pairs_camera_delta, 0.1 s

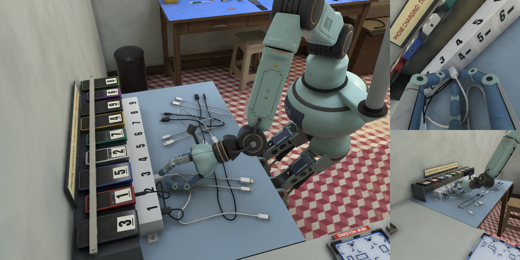R -77 124 818, -90 39 18, 35 41 84, 27, tips 0 -21 147, 19 11 147, -19 11 147. Base. Camera 672, 0 -75 -66

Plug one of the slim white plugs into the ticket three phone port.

position x=+1 y=-1 z=-1 grip=-1 thumb thumb_x=+0 thumb_y=+0 thumb_z=+0 index index_x=+0 index_y=+0 index_z=+0 middle middle_x=+0 middle_y=-1 middle_z=+0 | base forward=+0 left=+0 turn_left=+0.0
